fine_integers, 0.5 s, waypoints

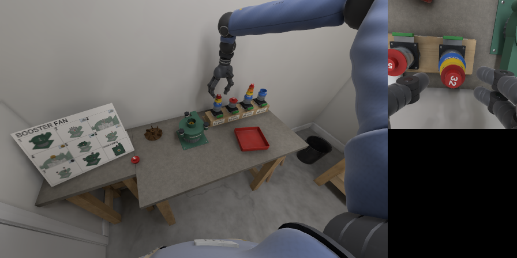R 883 -298 1037, 0 3 -100, -20 98 3, 62, tips 0 -43 177, 15 41 178, -15 41 179. Base. Camera 138 -19 1535, 68 -11 -73, -16 -99 0
88257,-29771,103690,-3108,31236,413,6191,0,-4304,17677,1517,4142,17846,-1517,4132,17852,0,0,0

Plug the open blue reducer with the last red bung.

84584,-21081,106690,-3116,31261,410,6340,0,-4384,17679,1517,4244,17854,-1517,4223,17873,22,57,-5
